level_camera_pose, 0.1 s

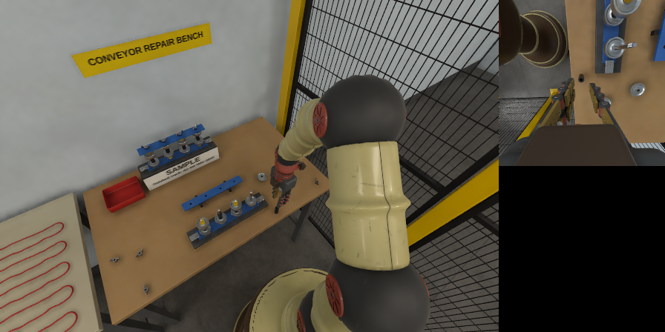R 121 819 476, -1 100 -1, -54 0 84, 32. Base. Camera 938, 0 79 62, 100 0 0
R530705369499600499446500584032 B500500500

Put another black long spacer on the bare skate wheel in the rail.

R530710369500600499445500584032
